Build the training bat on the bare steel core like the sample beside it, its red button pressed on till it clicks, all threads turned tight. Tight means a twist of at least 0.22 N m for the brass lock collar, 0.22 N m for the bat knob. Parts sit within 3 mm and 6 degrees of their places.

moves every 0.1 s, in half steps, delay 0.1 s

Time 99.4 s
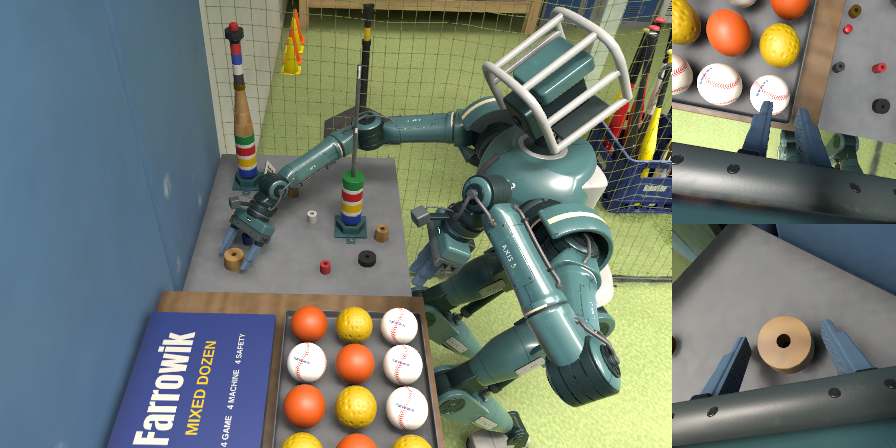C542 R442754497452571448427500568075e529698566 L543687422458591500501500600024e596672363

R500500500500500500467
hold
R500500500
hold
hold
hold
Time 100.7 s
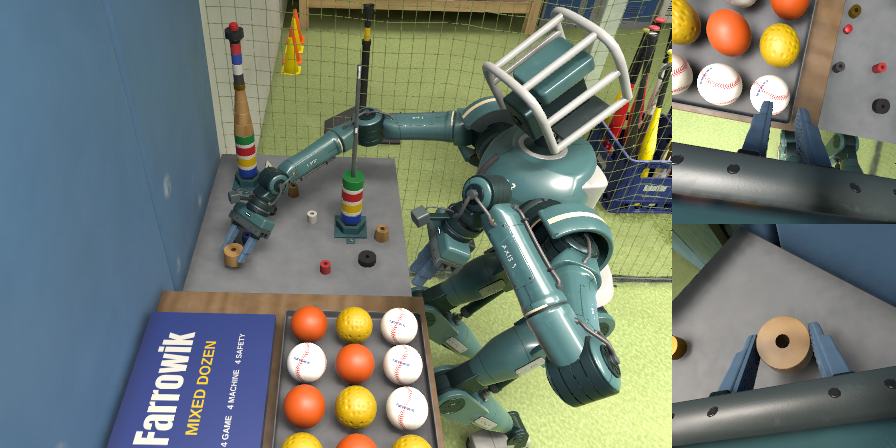C542 R442748497452571448427500568051e529694568 L543687422458591500501500600024e596672363

R517392514
R520392518
R524396520500498500500
R530396523498496500500
R534396523498492500500
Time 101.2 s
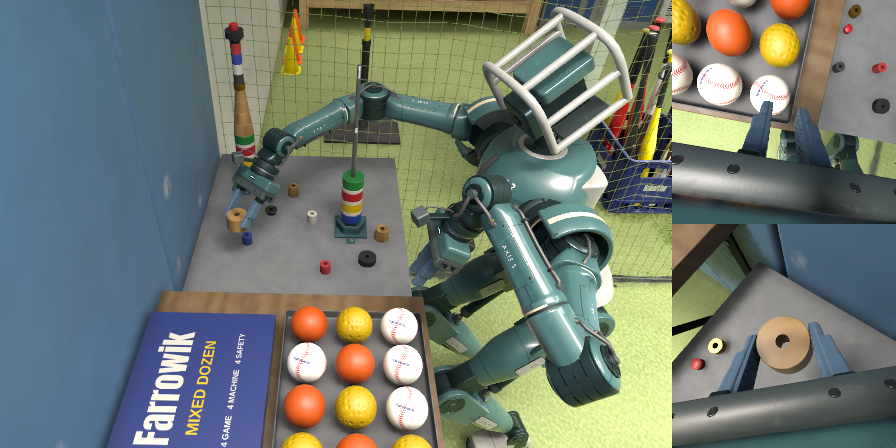C542 R447721501452571448426500568051e531680578 L543687422458591500501500600024e596672363

R536398524500490500500e521454532
R538400526500490500500e521454530
R542402526500488498500
R546404528500486498500
R548404527500484500500
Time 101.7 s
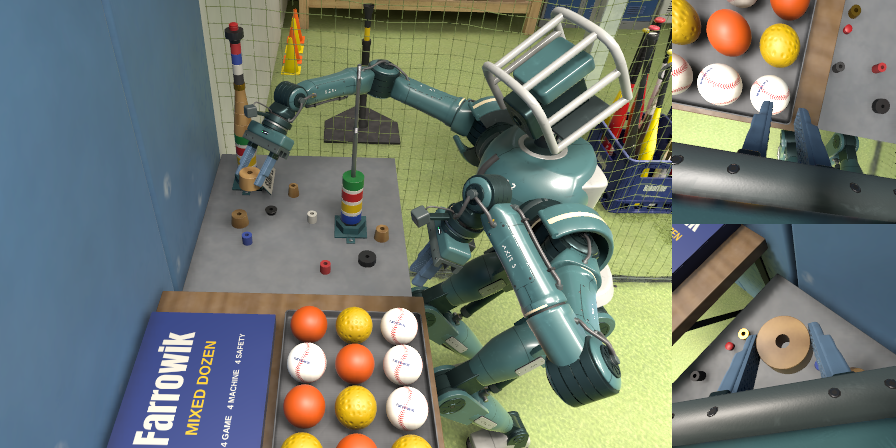C542 R455697507456570445422500562051e537669587 L543687422458591500501500600024e596672363

R551404529500484500500
R553408529500482500500
R555408529500480500500
R559410530500480500500
R561412530500480500500
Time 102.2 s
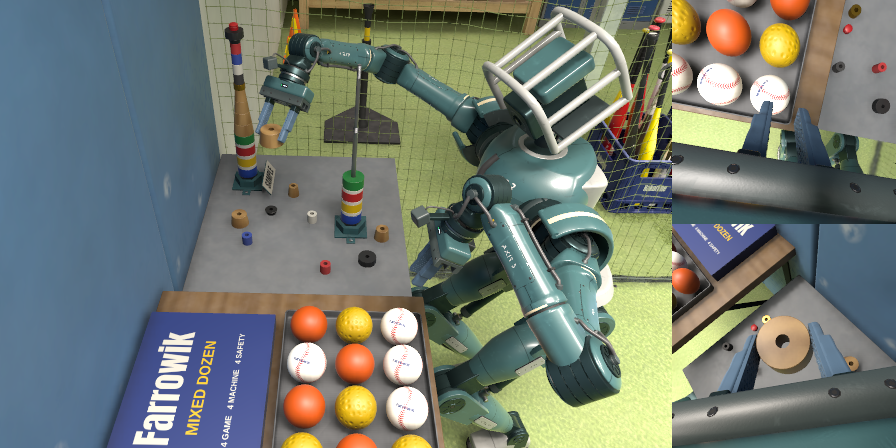C542 R470669515466571438413500548051e543662593 L543687422458591500501500600024e596672363

R565414530500478498500
R567418531500476498500e522466506
R571420531500476500500e523468508
R575420533500478500500
R579426534500476500500
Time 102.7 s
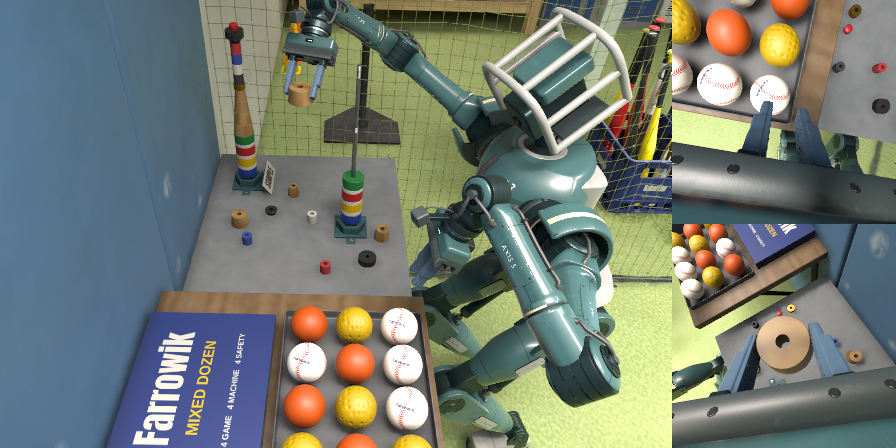C542 R486650523477571433405500532051e548654595 L543687422458591500501500600024e596672363

R583430534500476500500
R583440532500476498500
R584448530500476498500
R574466525500478500500
R561484518500480500500
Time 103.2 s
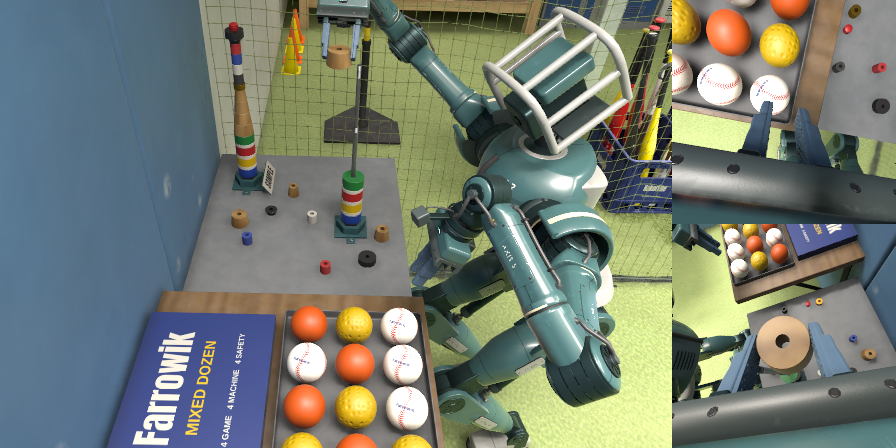C542 R509630532494571430400500509051e553649597 L543687422458591500501500600024e596672363

R540504506500484500500
R520514498500488498500
R506512497500492498500
hold
hold
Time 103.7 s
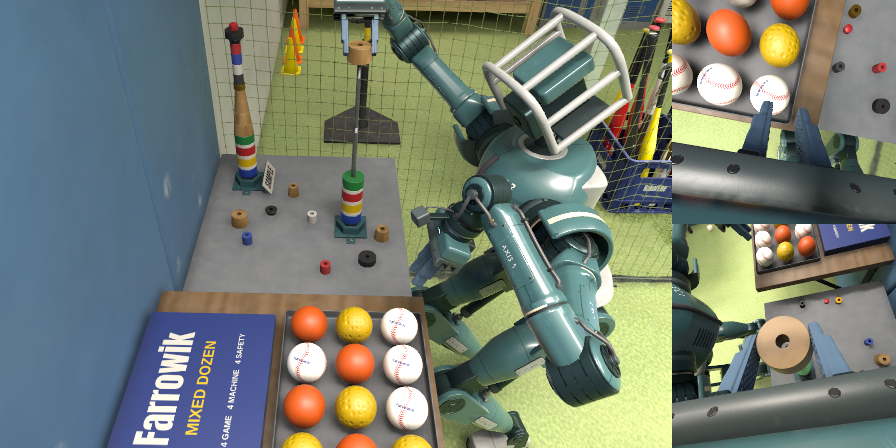C542 R519630534503571429400500496051e554651600 L543687422458591500501500600024e596672363

hold
R500506498
R500512498
R500516498
R500516500
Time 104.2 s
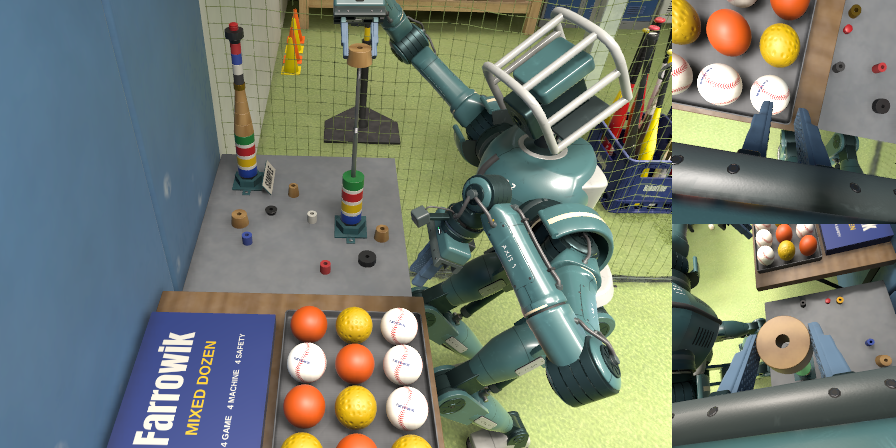C542 R519631534503571429400501496051e554651600 L543687422458591500501500600024e596672363

R502518500
R502526500
R500546500e514524525
R500566500
R500586500
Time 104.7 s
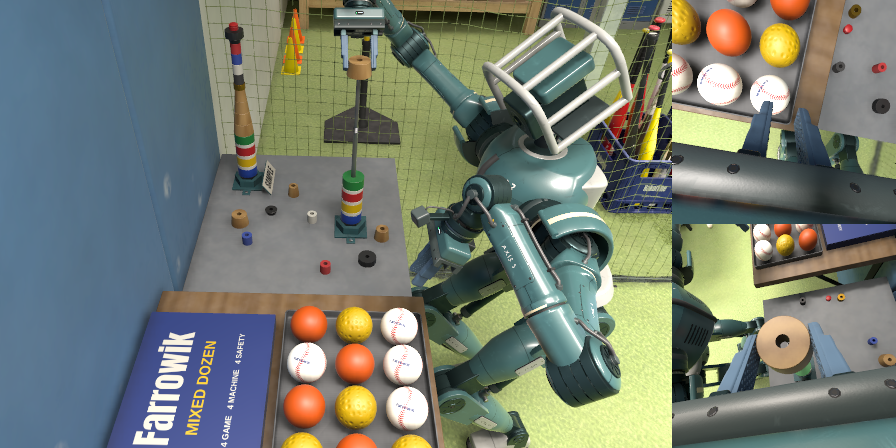C542 R519640533503571429400500496051e556655604 L543687422458591500501500600024e596672363

R500600500
R500606500
R502606500
R502606498
R502608498e535538529
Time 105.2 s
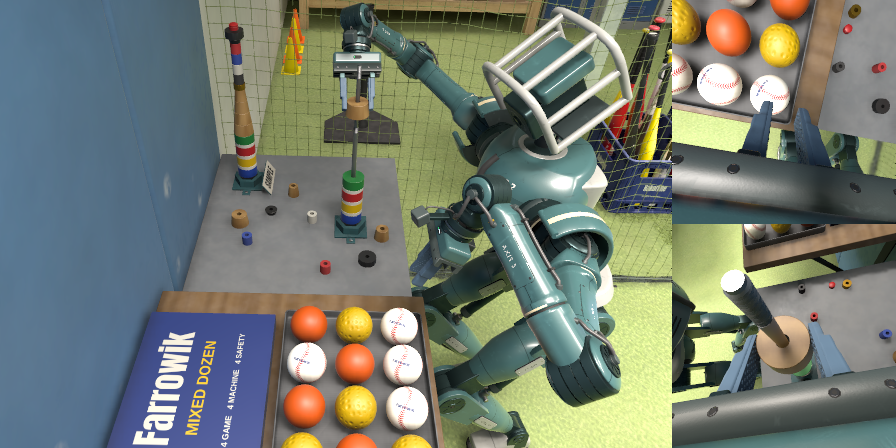C542 R519666533503571429400500496051e562669614 L543687422458591500501500600024e596672363

R502606500
R502606500
R502606498
R502602498
R502590500
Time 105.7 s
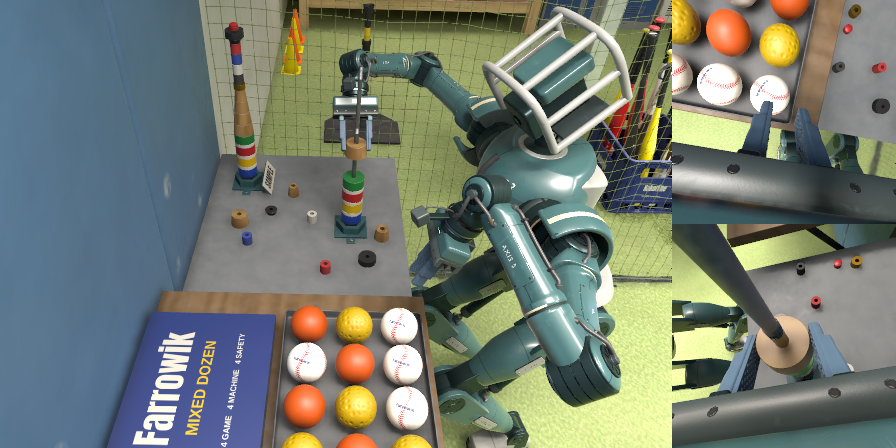C542 R519694533503571429400500496051e570678620 L543687422458591500501500600024e596672363

R500574500
R500552500
R500532500500500500523
R502516500
hold
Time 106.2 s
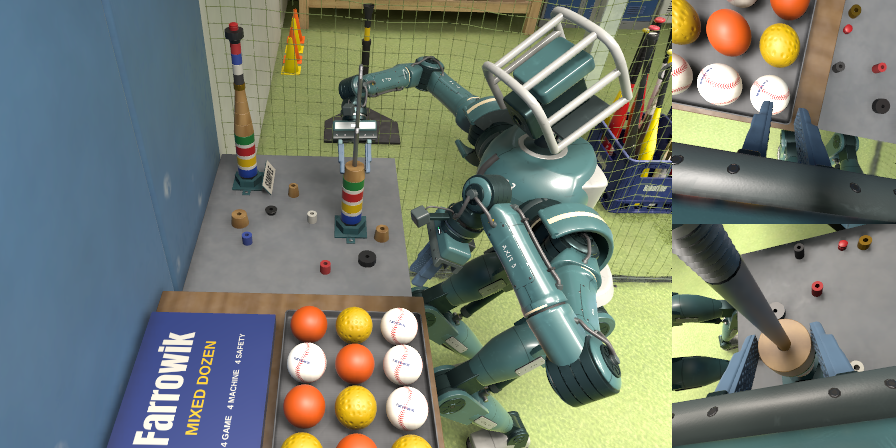C542 R519709533503571429400500496054e573683622 L543687422458591500501500600024e596672363

hold
hold
hold
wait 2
R497500512
R491500527
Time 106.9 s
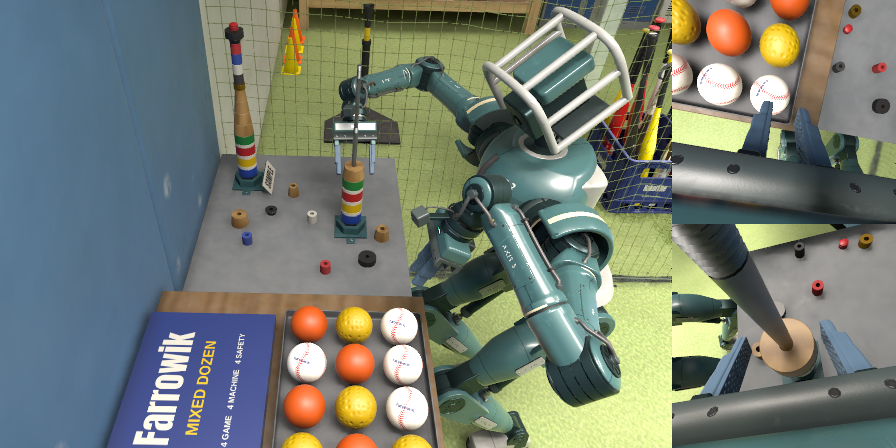C542 R520710533503571429400500496074e573683622 L543687422458591500501500600024e596672363

R478506546
R462512557500498500493
R439520552500502500500
R417528544500510500500
R403536531500520500500e462500482 Le500502500
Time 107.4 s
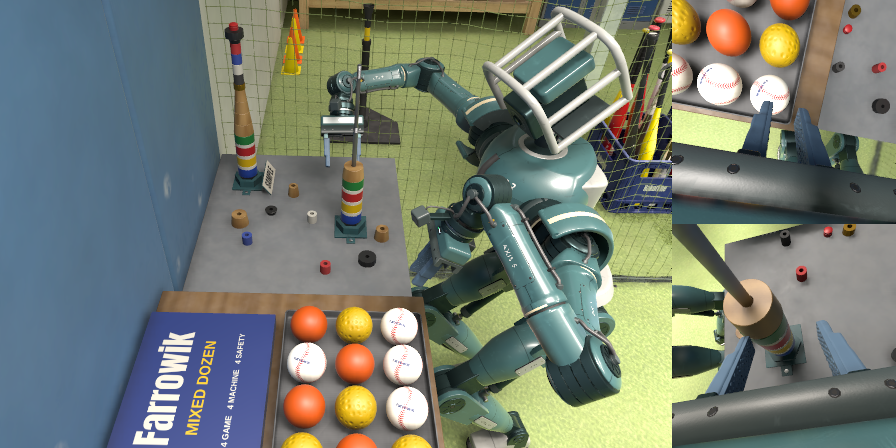C542 R509712545502570429400500497067e574684622 L543687422458591500501500600024e596672363

R396538520500526500500
R395536508502532502500
R397538502502536502500
R400540496502538500500
R404538493500538500500
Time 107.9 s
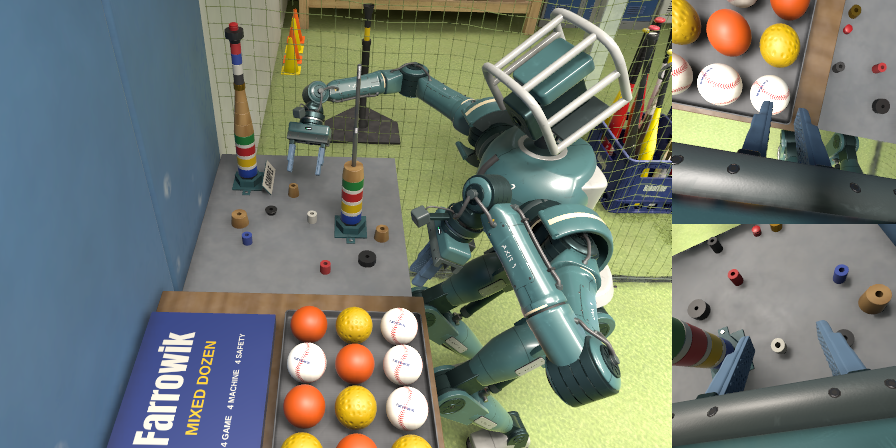C542 R483722549484571431403500523067e562685616 L543687422458591500501500600024e596672363

R406538491500540502500
R405538489500540502500
R403540485502538500500e450504455
R403544481502536500500e445502447
R410544479500532502500
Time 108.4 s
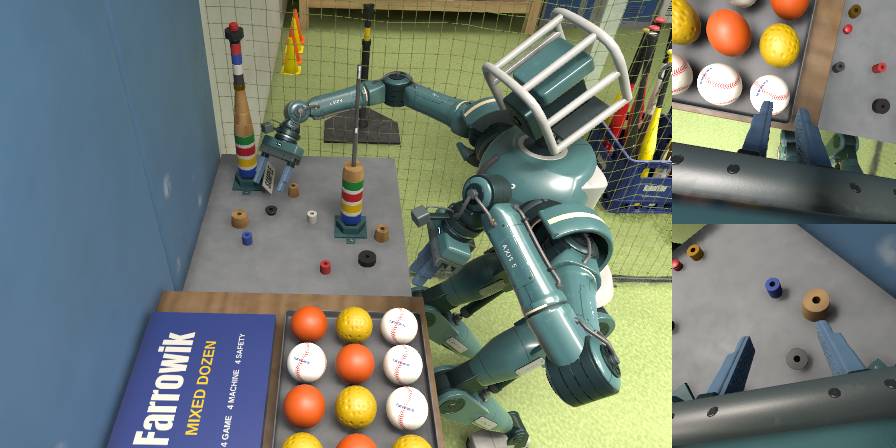C542 R461732547465571439414501550067e551688607 L543687422458591500501500600024e596672363

R423544481500528502500
R445536483500520502500
R467526487500512502500
R486514495
R496504498
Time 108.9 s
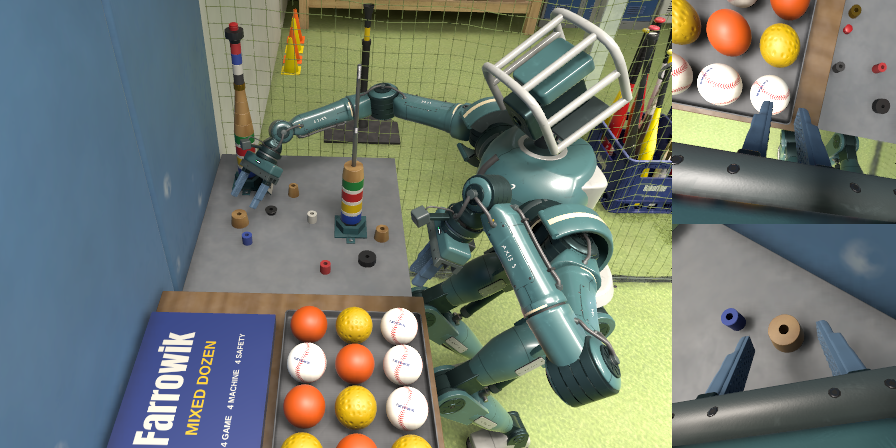C542 R443742542453571448426500567067e540691595 L543687422458591500501500600024e596672363

hold
hold
R500500500
hold
R496504496
R491514487
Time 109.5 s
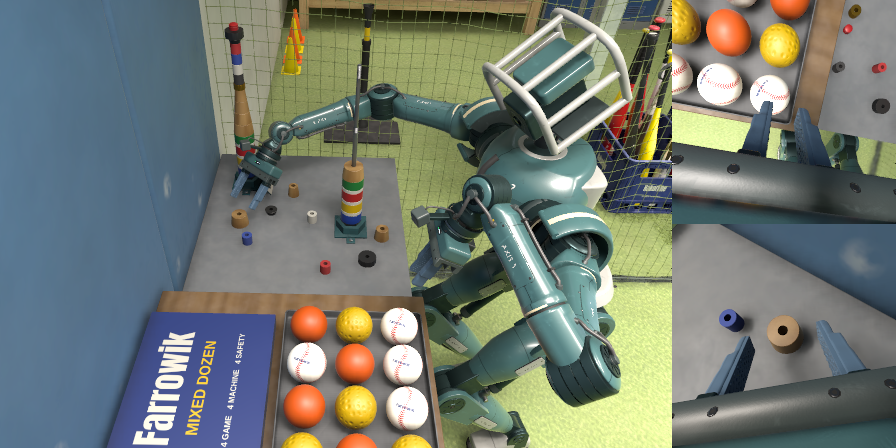C542 R443742542452571448426500568067e540691594 L543687422458591500501500600024e596672363

R486528479
R482544476
R484550478
R491542487
R496526496
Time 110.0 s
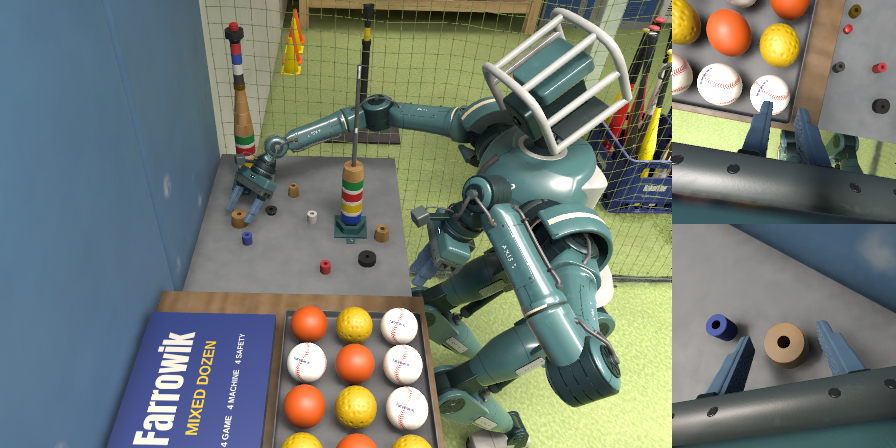C542 R440752537452571448426500567067e537696588 L543687422458591500501500600024e596672363

R500512502
hold
hold
R500500500500502500467
hold
hold
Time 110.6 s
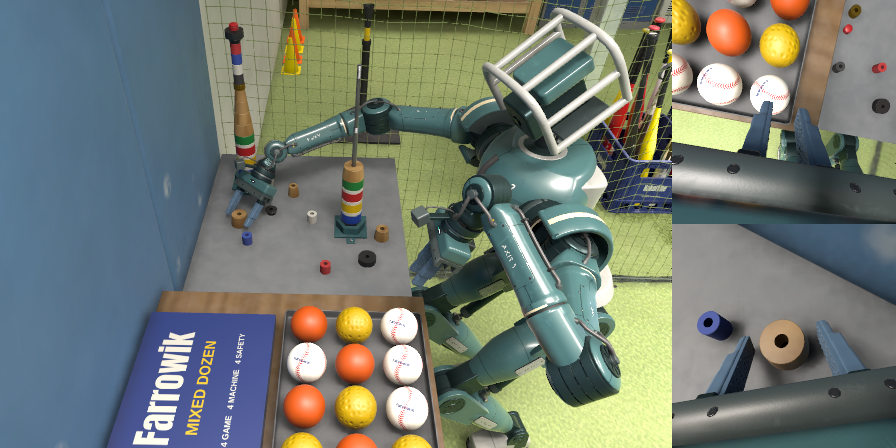C542 R439754537452571448427500568066e536698586 L543687422458591500501500600024e596672363

hold
hold
R500500500
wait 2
R500484500
R502466500
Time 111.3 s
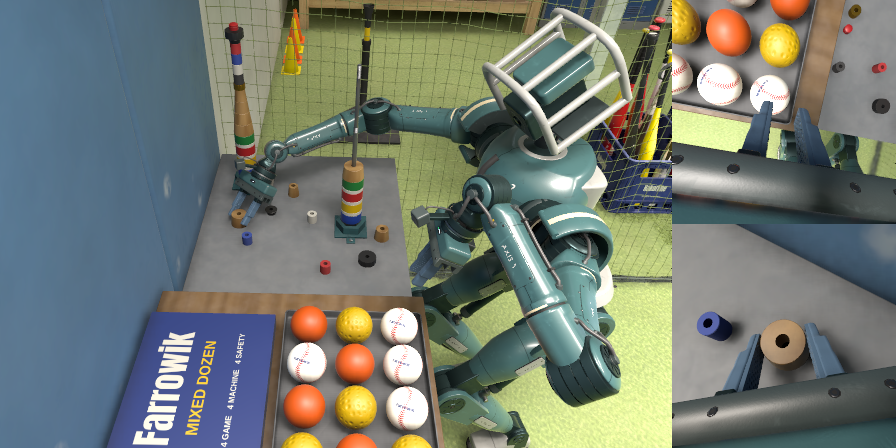C542 R439754537452571448427500568044e536698586 L543687422458591500501500600024e596672363

R504436502
R508416503500498500500
R512398505500496500500
R517392508
R525390508500496498500
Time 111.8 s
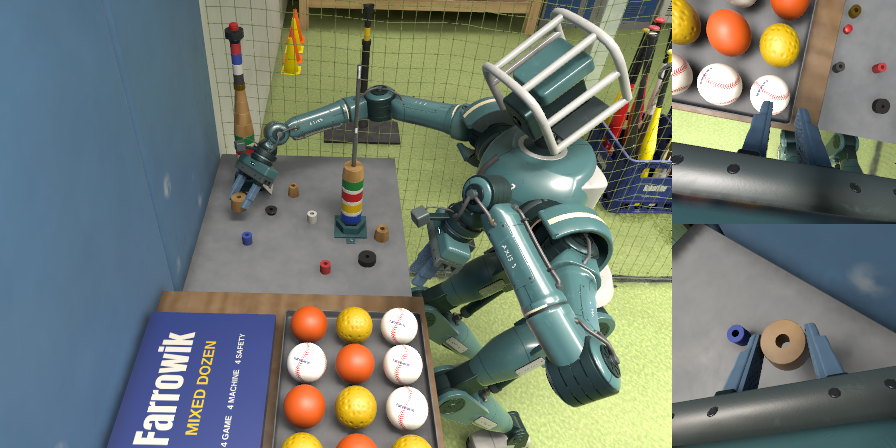C542 R441737538452570448426500567044e538689591 L543687422458591500501500600024e596672363

R531388507500492500500
R536392505500490500500
R540394506500490500500e520452522
R544396504500488500500
R548396505500486500500
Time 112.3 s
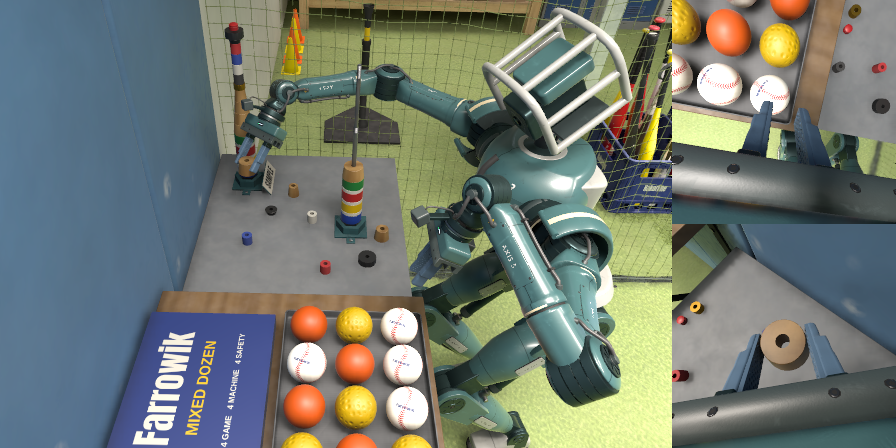C542 R449708540456571445422500563044e543677598 L543687422458591500501500600024e596672363

R552400505500486498500
R556400503498484498500
R560402500498482500500
R564404500500482500500
R566406498500480500500
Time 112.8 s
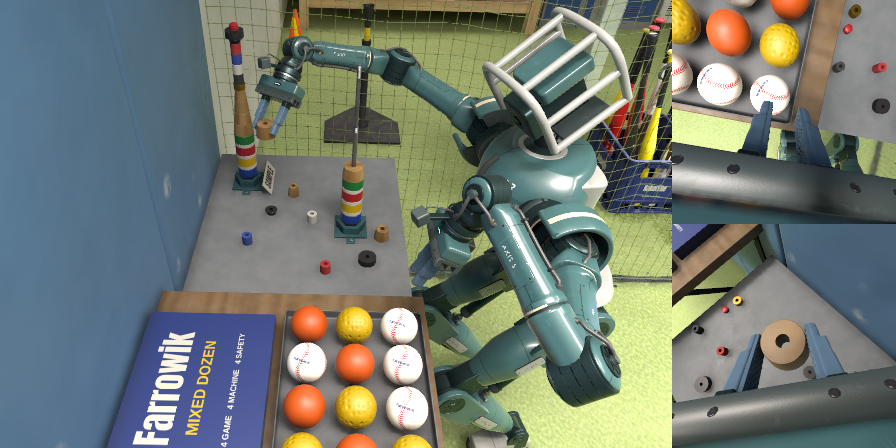C542 R463681541464570439414500551044e549668602 L543687422458591500501500600024e596672363

R568408498500480500500e518464504
R571412497500478500500
R575412497500478500500
R575412495500478498500
R577414493500478498500
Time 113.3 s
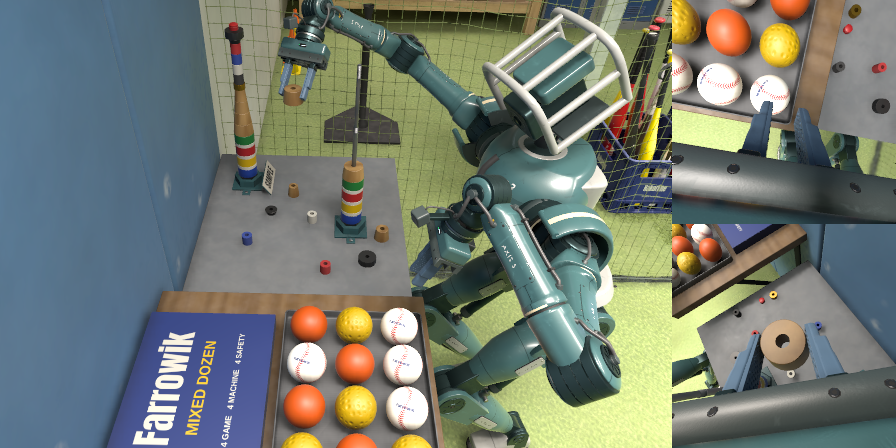C542 R482657540475571434406499535044e553659603 L543687422458591500501500600024e596672363

R581416490500476500500
R585420490500476500500
R588424488500474500500
R588432486500474500500e513466491
R580448483500476500500
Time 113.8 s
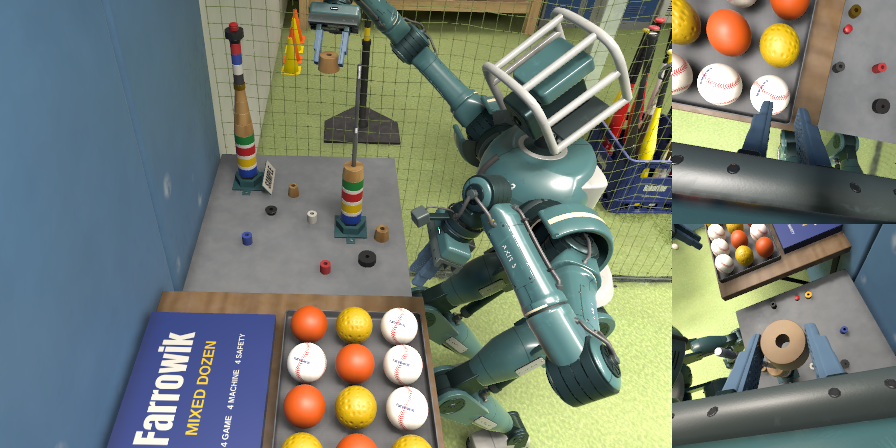C542 R504636538490571430401500514044e555651601 L543687422458591500501500600024e596672363

R564470486500480498500
R542494486498484498500
R521508488498488500500
R509510493500494500500
hold
